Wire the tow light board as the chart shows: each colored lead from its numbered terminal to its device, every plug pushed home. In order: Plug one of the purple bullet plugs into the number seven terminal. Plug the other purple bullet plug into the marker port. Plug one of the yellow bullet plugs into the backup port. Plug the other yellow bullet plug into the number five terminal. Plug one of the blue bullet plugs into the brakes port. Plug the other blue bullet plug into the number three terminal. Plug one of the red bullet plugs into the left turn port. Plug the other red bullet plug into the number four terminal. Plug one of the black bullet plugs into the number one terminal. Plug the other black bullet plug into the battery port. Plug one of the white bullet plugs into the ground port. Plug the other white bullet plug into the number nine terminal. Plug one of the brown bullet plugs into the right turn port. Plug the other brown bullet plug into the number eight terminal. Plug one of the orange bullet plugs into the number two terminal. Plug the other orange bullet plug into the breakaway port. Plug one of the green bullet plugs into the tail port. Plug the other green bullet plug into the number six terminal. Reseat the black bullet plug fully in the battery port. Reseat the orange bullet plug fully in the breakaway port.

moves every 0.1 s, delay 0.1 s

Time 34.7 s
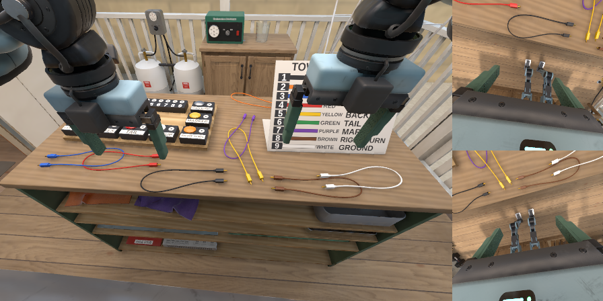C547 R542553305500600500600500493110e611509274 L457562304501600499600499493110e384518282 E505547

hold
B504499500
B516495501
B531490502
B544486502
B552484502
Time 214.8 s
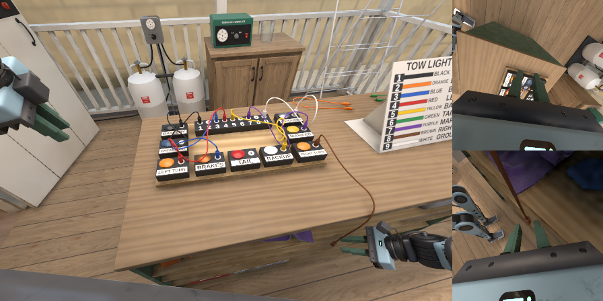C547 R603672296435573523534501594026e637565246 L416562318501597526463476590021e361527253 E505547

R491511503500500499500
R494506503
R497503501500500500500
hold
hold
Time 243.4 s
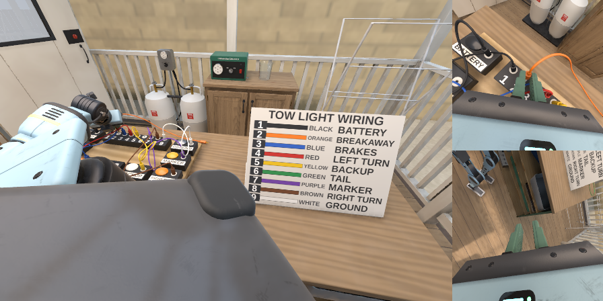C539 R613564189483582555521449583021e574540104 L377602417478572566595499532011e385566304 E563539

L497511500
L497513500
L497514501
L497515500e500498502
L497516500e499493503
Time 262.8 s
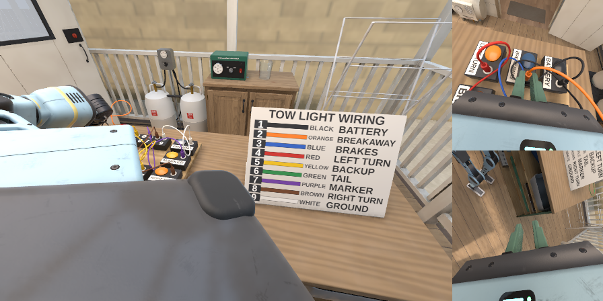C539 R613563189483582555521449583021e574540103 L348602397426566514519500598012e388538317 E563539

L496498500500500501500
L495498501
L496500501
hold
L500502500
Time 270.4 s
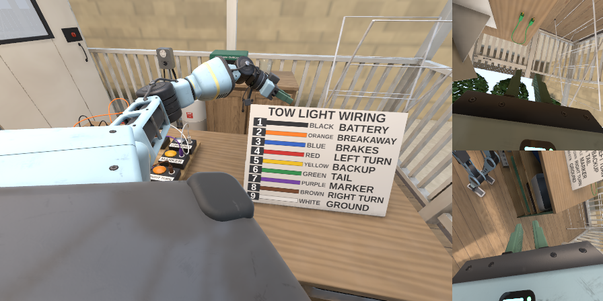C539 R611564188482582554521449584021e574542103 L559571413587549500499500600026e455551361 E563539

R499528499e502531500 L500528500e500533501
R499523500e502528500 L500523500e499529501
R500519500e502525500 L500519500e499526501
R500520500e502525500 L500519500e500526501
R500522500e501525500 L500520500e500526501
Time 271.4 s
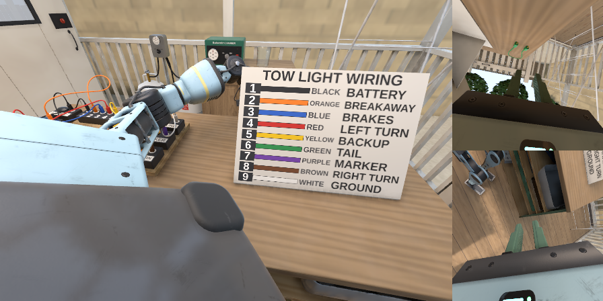C539 R603563184482582554521449584021e568544099 L551569409587549500499501600026e447554358 E563539

R500506500e501514501 L500505500e502514501
hold
hold
hold
hold
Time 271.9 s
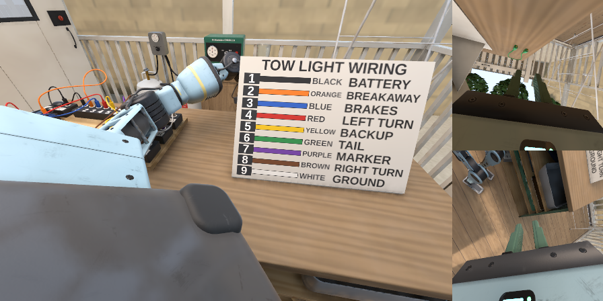C539 R602561184483582555521448583021e567545099 L550566409587549501499499600026e446555359 E563539

hold
hold
Le499494501
Le497489501
Le496488501
R499500500
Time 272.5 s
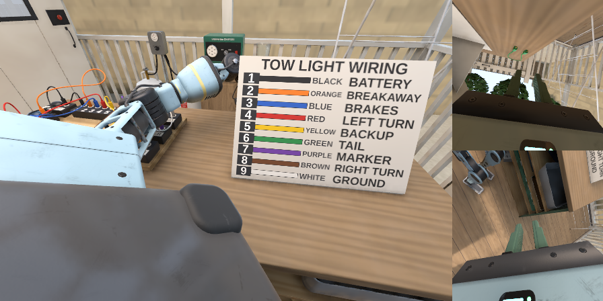C539 R602561183483582555521449583021e567545098 L550567409587549501499500600026e445553358 E563539

Le498490501
L500500500
Le497490500
hold
Le498491500
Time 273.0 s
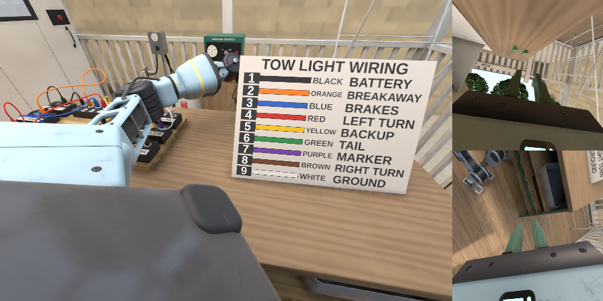C539 R602561183483582555521449583021e567545098 L550567409587549501499500600026e444548358 E563539

hold
hold
hold
hold
L513503500
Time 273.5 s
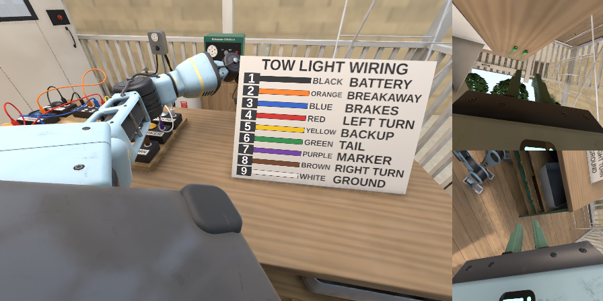C539 R602561183483582555521449583021e567545098 L550567409587549501499500600026e444546358 E563539

L527507499500499499500
L540512498
L545515498500499499500
L548519497500499499500
L544522497500498499500
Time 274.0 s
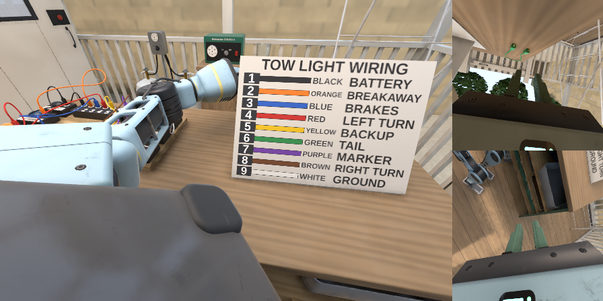C539 R602561183483582555521449583021e567545098 L568573408588547501498500600026e457549359 E563539

L534522496
L522519497
L510512499
hold
hold
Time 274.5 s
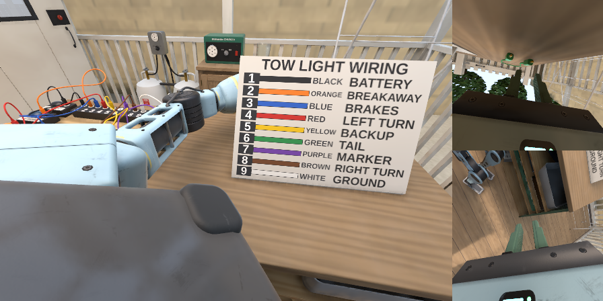C539 R602561183483582555521449583021e567545098 L581582407588547503497500600026e472554358 E563539

hold
L504505498
L508511497
L507513498
L503511500
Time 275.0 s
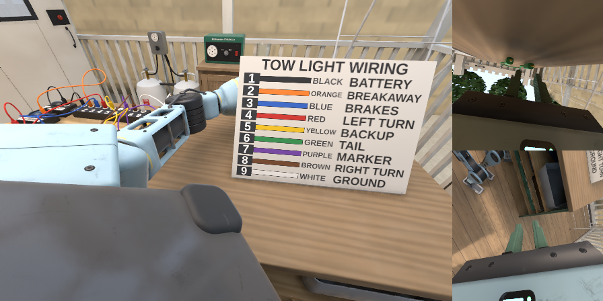C539 R602561183483582555521449583021e567545098 L583585406588547503497500600026e473555357 E563539

L500508500
L499505500
hold
L500501500
L500501500500500500474
hold
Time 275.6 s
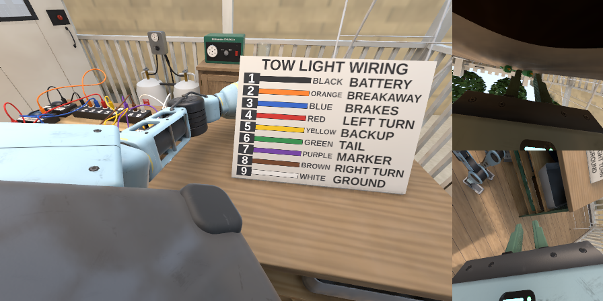C539 R602561183483582555521449583021e567545098 L583588406588547503497500600026e474557357 E563539

L500500500
hold
hold
hold
L500496500
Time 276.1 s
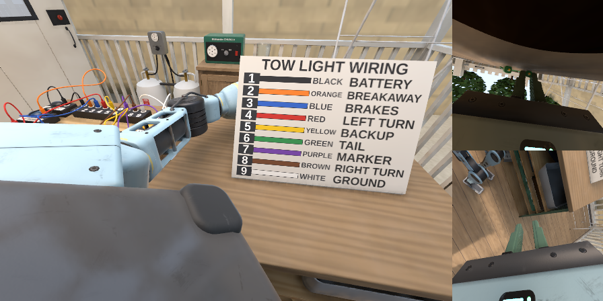C539 R602561183483582555521449583021e567545098 L583588406588547503497500600011e474557357 E563539

L498491500
L491482501
L481474501
L467467502e464481507
L454467503
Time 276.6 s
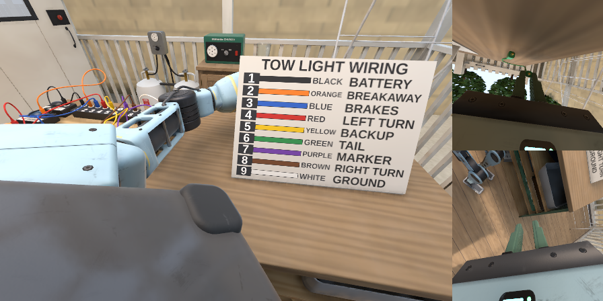C539 R602561183483582555521449583021e567545098 L577579406588547503496500600011e469553358 E563539

L446471504
L445477504
L452482503
L463487502
L480493501
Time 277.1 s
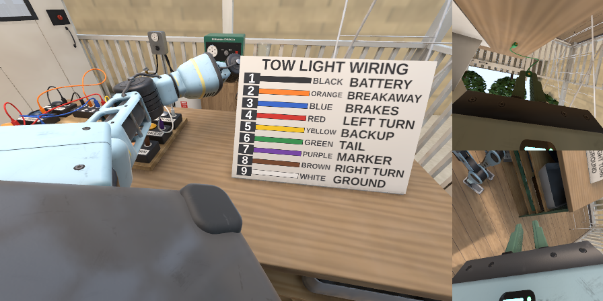C539 R602561183483582555521449583021e567545098 L551565408588547503496500600011e444546358 E563539

L493498501
hold
hold
hold
hold
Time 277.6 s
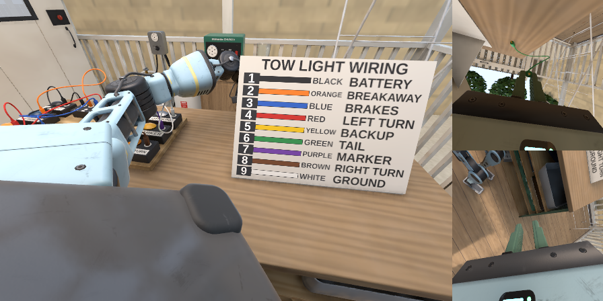C539 R602561183483582555521449583021e567545098 L547564408588547503497500600011e440545358 E563539

hold
hold
hold
hold
hold
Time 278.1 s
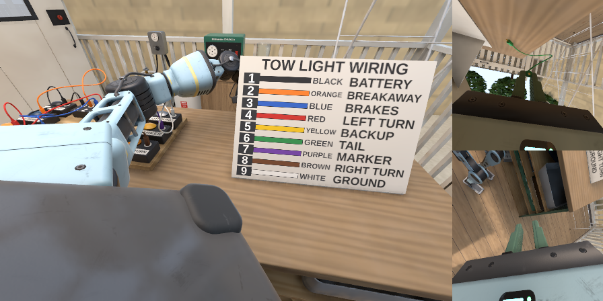C539 R602561183483582555521449583021e567545098 L548564408588547503497500600011e440545358 E563539

R500496500e501499501 L500496500e500498500
R500490500e502496502 L500489500e501495499
R500482499e502491502 L500481500e502491499
R500477499e503488503 L499476499e502488499
R500476500e504488504 L499475500e502487499
R500478500500500499500e503488504 L500477500e502487499
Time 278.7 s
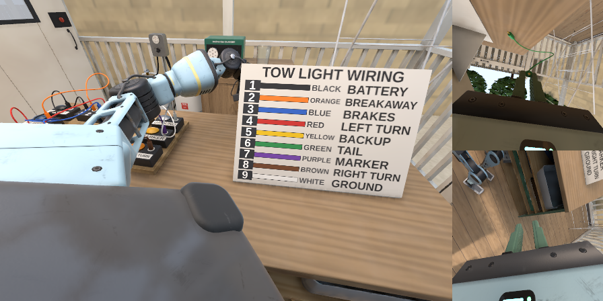C539 R603559184483582555521449583021e569547100 L549562409588546503497500600011e442547358 E563539

R500481500e501487502 L501481500e502486499
R500481500e501485502 L500481500501500499500e501485499
R500478500e501484503 L499478500e501484499
R499476501e501482503 L500476500500500500500e502482499
R500479500e501482502 L500478500e503482499
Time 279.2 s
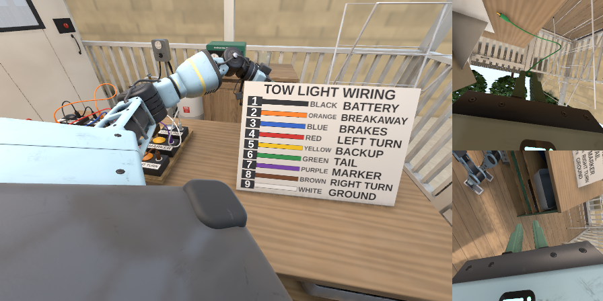C539 R606558185484582555520448583021e573551103 L551561410589546503497499600011e445551359 E563539

R500481500e500483502 L500481500e502484499
R500482500e500484502 L500482500e502485498
R500481500e500483502 L500482500e503484498
R500483500e499482501 L501484500e503484498
R500489500500500501500e497484501 L501490500e503487497
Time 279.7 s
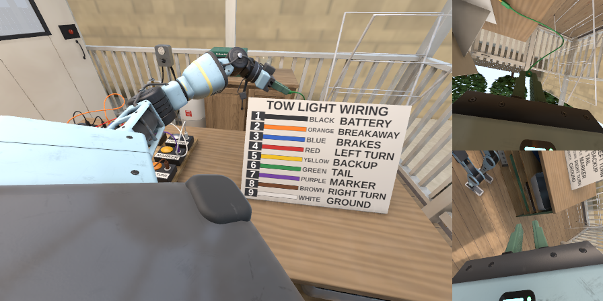C539 R610559187484582555520448583021e577554106 L555562412589546503497500600011e451554360 E563539

R501497501e498490501 L501499500500500501500e503494498
L500502500
R500503500
R499498499500500500500
hold
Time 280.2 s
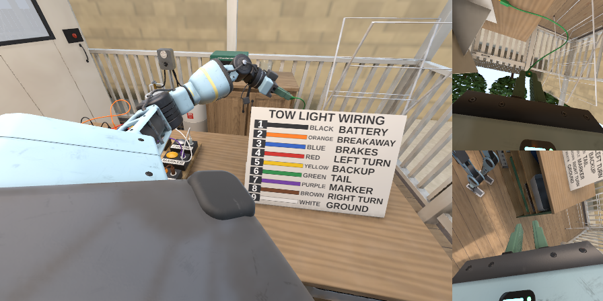C539 R613564189483582555521449583021e578555107 L558567414588547503497500600011e454557361 E563539

hold
hold
L484505501500502502500
L466512502500503504500
L449519503500504505500
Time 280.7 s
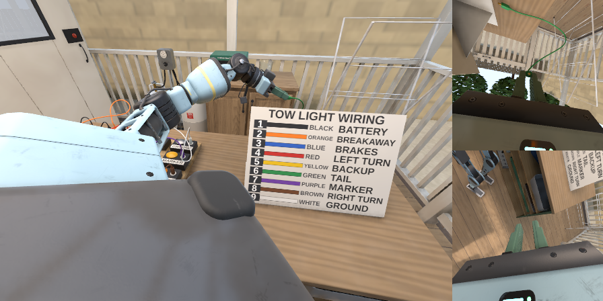C539 R612564189483582555521449583021e578555107 L553568414587549502498499600011e452556361 E563539

L441524503500506506500
L437526504500507507500
L437528504500506508500
L437529504501506508500
L438530504501507508500
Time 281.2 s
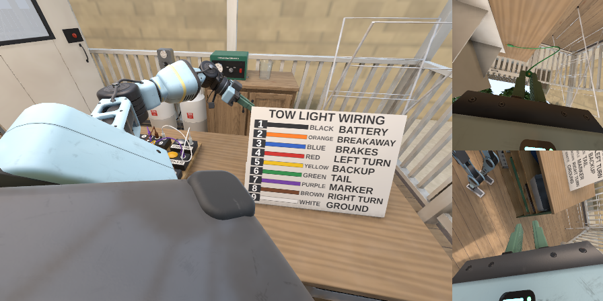C539 R612563189483582555521449583021e578555107 L522582415580559494508500600011e434549357 E563539

L439531504500506507500
L440533505500505506500
L442535506
L444536506
L445538507
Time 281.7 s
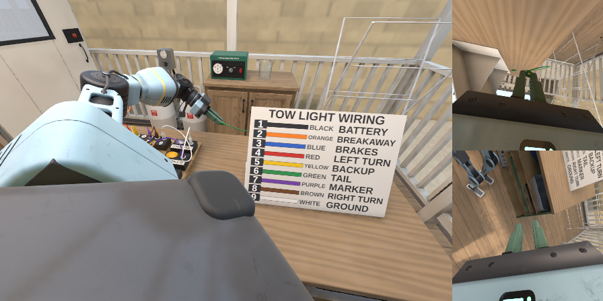C539 R612563189483582555521449583021e578555107 L489599417574566487516500599011e426542354 E563539

L449540507
L460536506
L471529505
L485521503
L496515501
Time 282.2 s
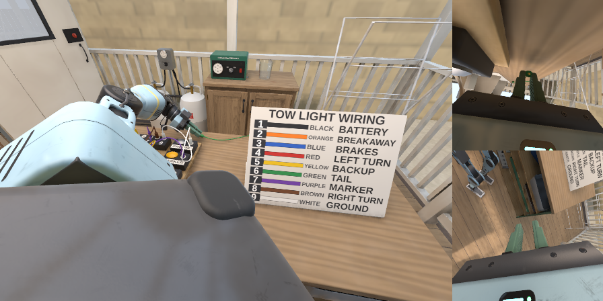C539 R612563189483582555521449583021e578555107 L467617420574566487517501599011e429551355 E563539

L501510500
L501507500
hold
hold
hold
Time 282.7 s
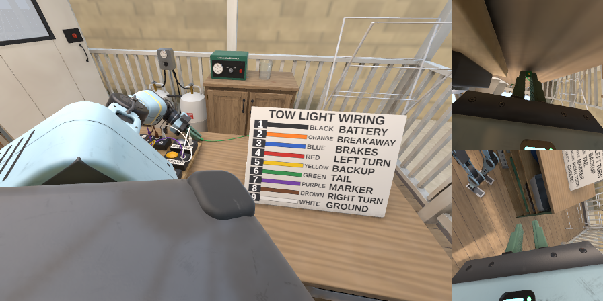C539 R612563189483582555521449583021e578555107 L467621420574566487517501599011e432556356 E563539

L500500500500500501515
hold
L500499500
hold
L500497500
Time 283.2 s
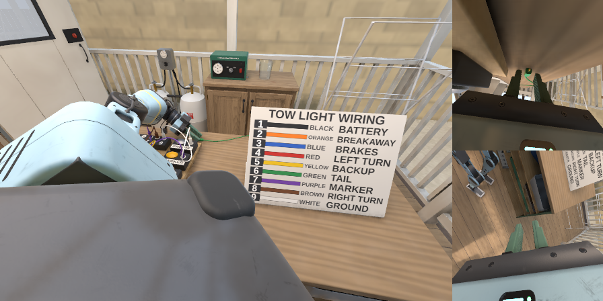C539 R612563189483582555521449583021e578555107 L467621420573567487517501599026e431556355 E563539

L500493500
L499484500
L500474500
L499475500
L500487500
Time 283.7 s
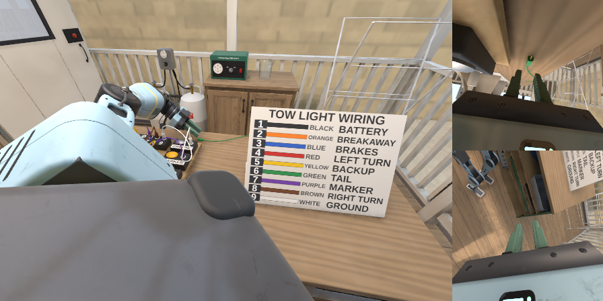C539 R612563189483582555521449583021e578555107 L467613420573567487516501599026e429550355 E563539

L500497500
L501500500500500499500
hold
hold
L500494504500498507500
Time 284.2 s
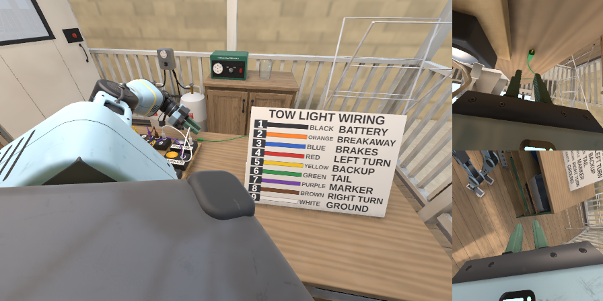C539 R612563189483582555521449583021e578555107 L467611420573567487516500599026e428548355 E563539

L500487509500495515500
L500481513500491521500
L501480514499487525500
L501479514500482526500e497485498
L501479514502479525500
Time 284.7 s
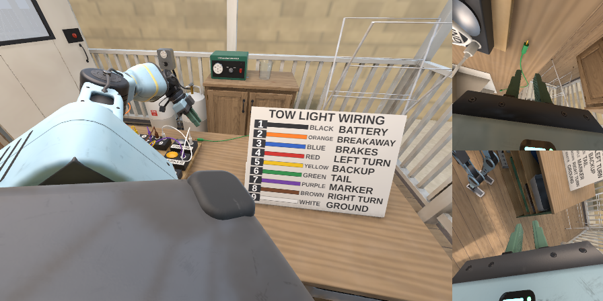C539 R612563189483582555521449583021e579555108 L467603426549587496500505600026e426541354 E563539

L502479513504475522500
L503483511505472520500
L504485510507470516500
L505486508508468512500
L506488506510467507500e502496501
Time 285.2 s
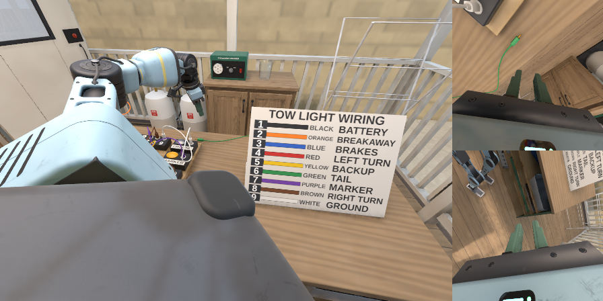C539 R613564189483582555521449583021e578555107 L469593432511598519454488588026e427535353 E563539

L506491505511466504500
L507493504511466500500
L506496502511467497500
L506498500512467494500
L505499499512467492500
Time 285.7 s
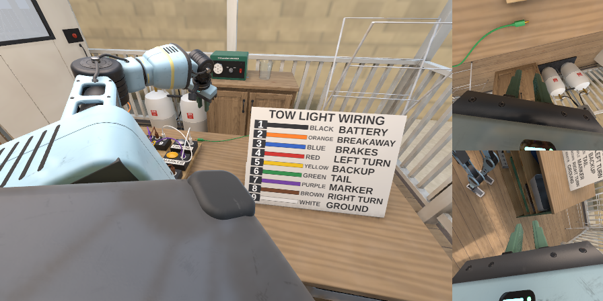C539 R613564189483582555521449583021e578555107 L473589434491592539413473542026e428534354 E563539

L505502498511466491500
L504505497510465490500
L503508496510464490500
L502510494510463490500
L500514492509462491500e512555505
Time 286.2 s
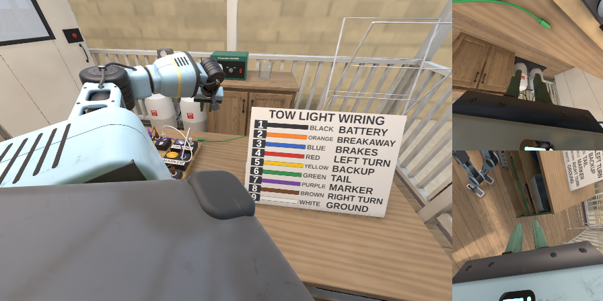C539 R613564189483582555521449583021e578555107 L475591432477585548404487476026e429539355 E563539

L498517491508462493500
L497520489507462496500
L494524487505461498500e525528503
L491530485504461502500e526515504
L487534484502461505500e527510504
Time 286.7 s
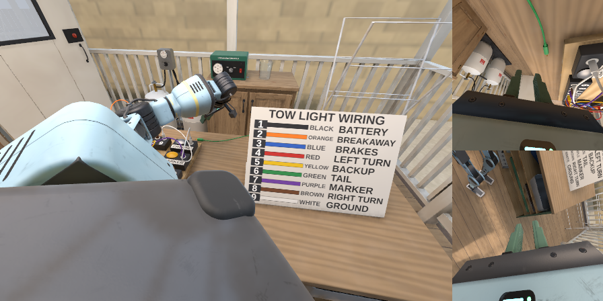C539 R613563189483582555521449583021e579556108 L473601426454582535442502418026e439562357 E563539

L487533484500468506500e524509503
L488527487499476506500e518506502
L492517492499486504500e511503501
R500500500 L497506497
L500500499
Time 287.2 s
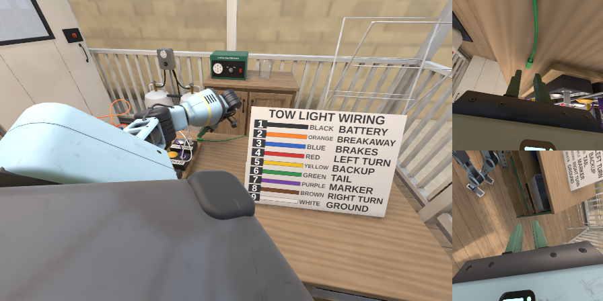C539 R612563189483582555521449583021e578555107 L467615420436576510484500401026e449566359 E563539

hold
hold
hold
L500509501501500504500
L500517501502500508500e513507500
L501518501502501507500e512505500
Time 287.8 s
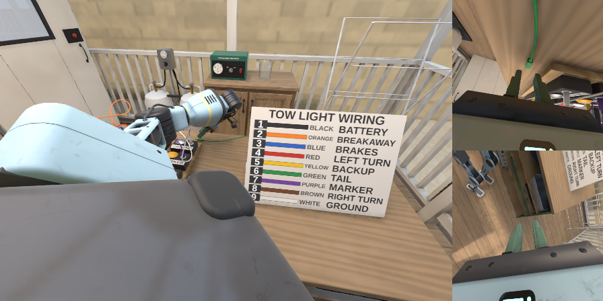C539 R613563189483582555521449583021e579555108 L467616420435575511483500401026e451567359 E563539

L500512501e506502501
L499508500500500500500e503500501
L500506500e502499501
hold
hold
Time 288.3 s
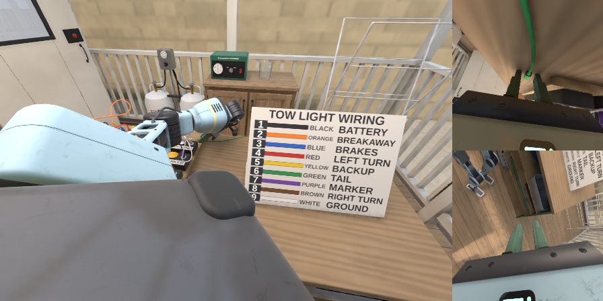C539 R613564189483582555521449583021e579556108 L467622420430571512483500401025e454568359 E563539

L500503501500500500474
hold
hold
L500503501
hold
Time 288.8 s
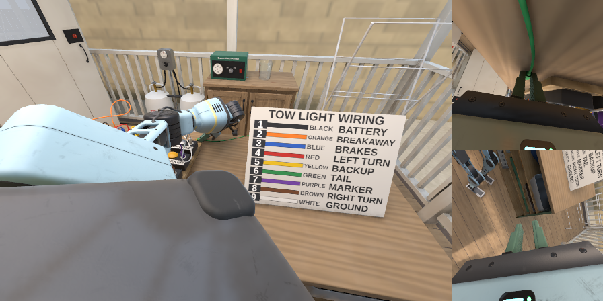C539 R613564189483582555521449583021e579556108 L467622420430570512483500401011e454568359 E563539

hold
L500500501
L500496501
L500488501499500496500
L501481501498501492500
L504480507498503483500
L506482513498505475500
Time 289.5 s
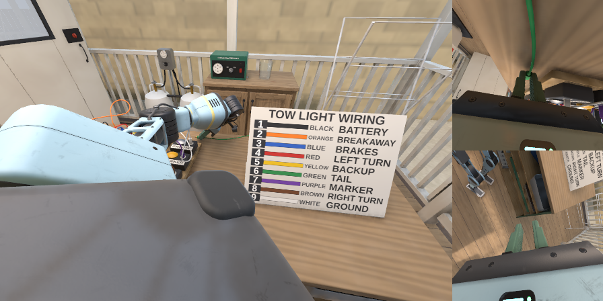C539 R613563189483582555521449583021e579555107 L468618420434574512482500402011e451565359 E563539

L505480517498505468500
L504477517498504463500
L500473515498502461500
L496471512497500462500
L493471508496498464500
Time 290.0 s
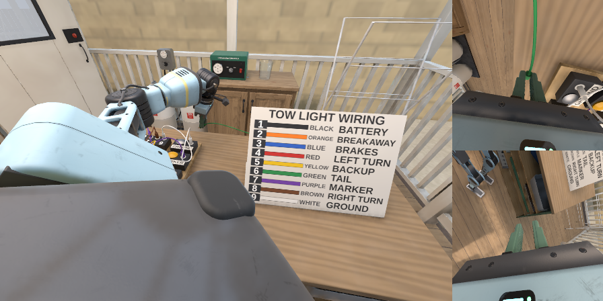C539 R613563189483582555521449583021e579555107 L470606428487598512478509403011e434551357 E563539

L489471506495496466500
L483469505493494467500
L477468503491492466500
L469465499489488466500e488498494
L462463496487485468500
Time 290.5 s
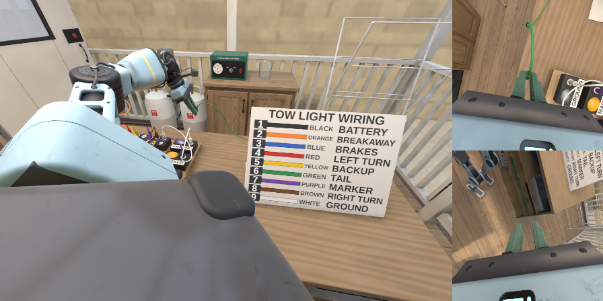C539 R613563189483582555521449583021e578555108 L462590431547588504493509401011e424538353 E563539

L455464492485482471500
L451470489483480477500
L449476487483476483500
L450485486483473489500
L453494485484470495500e456475459
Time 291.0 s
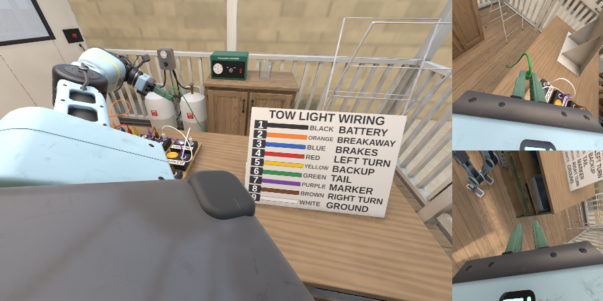C539 R613564189483582555521449583021e578555107 L439573427580558511528479406011e415536346 E563539

L461501486487470501500
L466507487489469504500
L470512488491468507500
L474517489492466509500
L478522489494464511500
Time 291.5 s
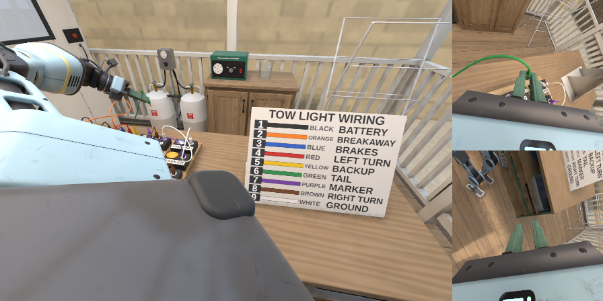C539 R613564189483582555521449583021e579556108 L418574419565564542573462443011e397519324 E563539

L482525489497463512500
L487528489499464514500
L491530490500466515500
L495533491501467516500
L497532491502469515500
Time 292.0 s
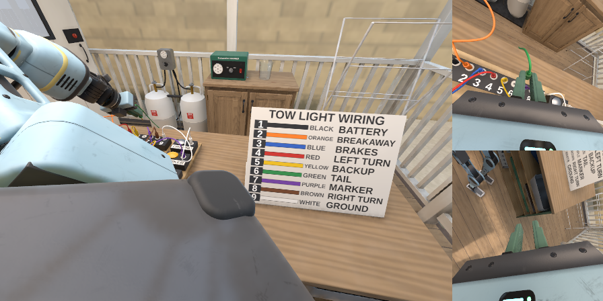C539 R613564189483582555521449583021e579556108 L409587413513575565598481503011e406498318 E563539

L499527492502475514500e536498533
L500519494502484511500e523505524
L499510496501493505500e512504513
L499502499501498501500e504501504
Le500500501
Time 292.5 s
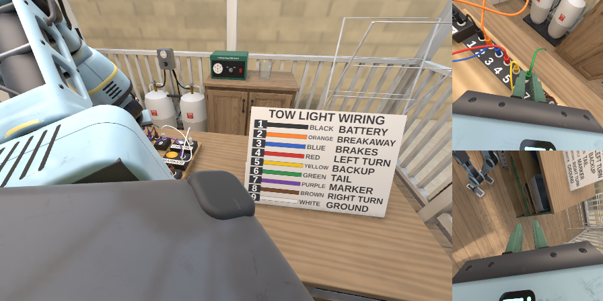C539 R613563189483582555521449583021e578555107 L408599409472571565592500539011e422495332 E563539

hold
hold
hold
hold
hold
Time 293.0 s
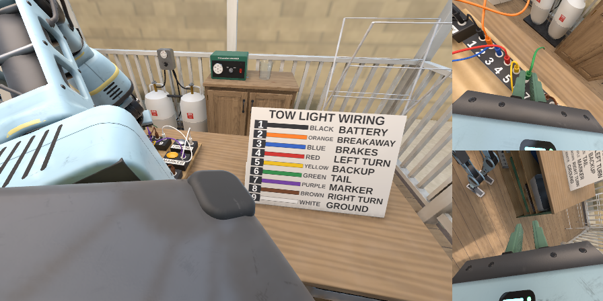C539 R613564189483582555521449583021e579556107 L408599409472571565592500540011e422496332 E563539

hold
hold
hold
hold
hold
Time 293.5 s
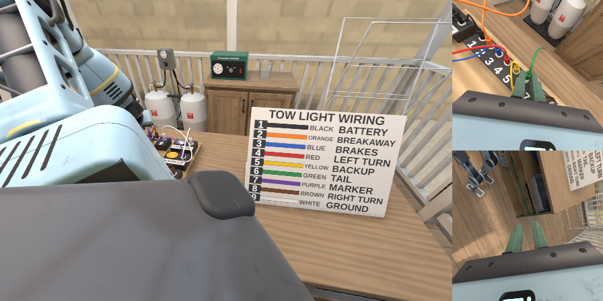C539 R613564189483582555521449583021e579556108 L408599410472571565592500540011e422496332 E563539

hold
hold
hold
hold
hold
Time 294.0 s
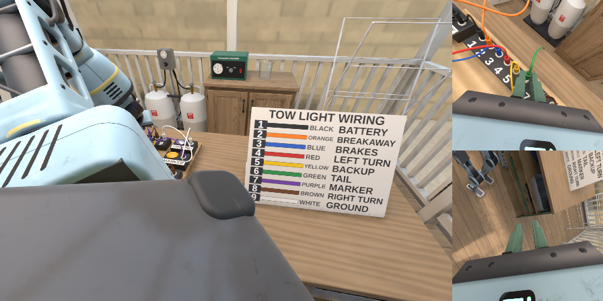C539 R613564189483582555521449583021e579556108 L408599410472571565592500540011e422496332 E563539

hold
hold
hold
hold
hold
